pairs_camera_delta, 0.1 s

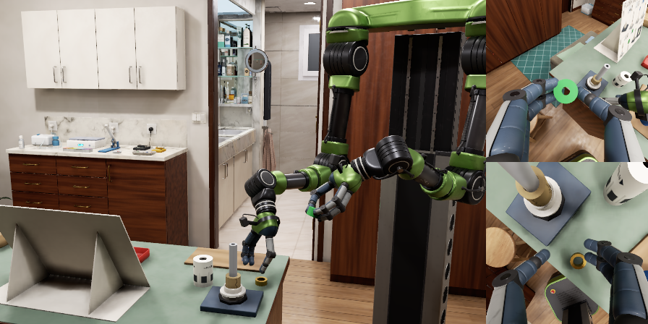R 37 293 1278, -24 97 -1, -54 -12 83, 52, tips 0 -35 146, 12 34 147, -12 34 147. L 179 121 1094, -71 67 -23, -44 -17 88, 24, tips 0 21 145, 12 -20 146, -12 -20 146. Base. Camera 1399, 1 -98 -18

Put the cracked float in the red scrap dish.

R: position x=-11 y=-10 z=-21 rotation rx=-6.7 ry=-7.5 rz=+7.4 grip=+1 thumb thumb_x=+0 thumb_y=+0 thumb_z=+0 index index_x=+0 index_y=+0 index_z=+0 middle middle_x=+0 middle_y=+0 middle_z=+0 | L: position x=+0 y=+0 z=+0 rotation rx=+0.0 ry=+0.0 rz=-0.1 grip=-15 thumb thumb_x=+0 thumb_y=-25 thumb_z=-10 index index_x=+0 index_y=+23 index_z=-9 middle middle_x=+0 middle_y=+24 middle_z=-11 | base forward=+0 left=+0 turn_left=+0.0
